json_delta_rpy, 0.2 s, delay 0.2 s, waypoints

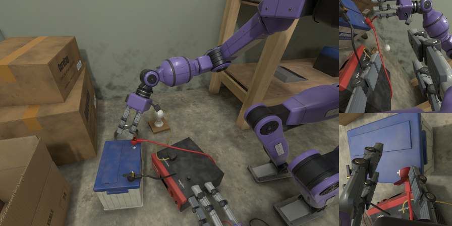R 696 -302 272, 45 34 -83, -40 -75 -53, 52. L 512 61 308, 21 -98 0, -39 -9 91, 52. Camera 667 258 806, -21 -75 -63, -97 24 3

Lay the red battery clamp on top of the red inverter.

{"right": {"position": {"x": -4.4, "y": 4.1, "z": -10.6}, "rotation": {"roll": -14.6, "pitch": 0.3, "yaw": 7.2}}, "left": {"position": {"x": -0.1, "y": 0.4, "z": 0.7}, "rotation": {"roll": 0.0, "pitch": -0.3, "yaw": 0.1}}}
